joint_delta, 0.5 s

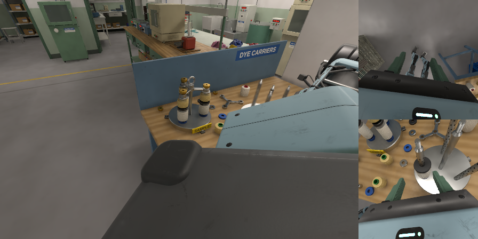R joints 78 119 -146 48 -137 -69 65, -47 -855 159, 67 -22 -71, -32 -95 0, 73. L joints 125 56 -81 120 -73 104 -96, 398 253 317, 0 1 -100, 31 -95 -1, 64. Torso joints 450. Base. Head -66 38. Camera 123 -79 578, 32 -72 -61, -91 -41 0

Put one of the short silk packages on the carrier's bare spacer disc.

R322549636693416479321500 L499500499500499499500500 B500500500
